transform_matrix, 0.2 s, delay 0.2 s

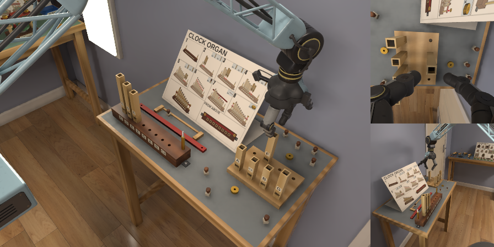R 784 -373 187, 5 0 -100, 100 -6 5, 39, tips 0 -32 176, 30 125 157, 0 30 178, -30 124 157. Camera 124 -609 796, 54 49 -68, 67 -74 0
matrix: 0.059 0.997 0.052 0.784 0.998 -0.059 0.002 -0.373 0.005 0.052 -0.999 0.187; gripper: 0.039; thumb: 0.000 -0.032 0.176; index: 0.030 0.125 0.157; middle: 0.000 0.030 0.178; ring: -0.030 0.124 0.157

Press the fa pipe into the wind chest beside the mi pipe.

matrix: 0.059 0.997 0.056 0.784 0.998 -0.059 -0.001 -0.372 0.003 0.056 -0.998 0.177; thumb: 0.000 -0.032 0.175; index: 0.030 0.124 0.157; ring: -0.030 0.124 0.158
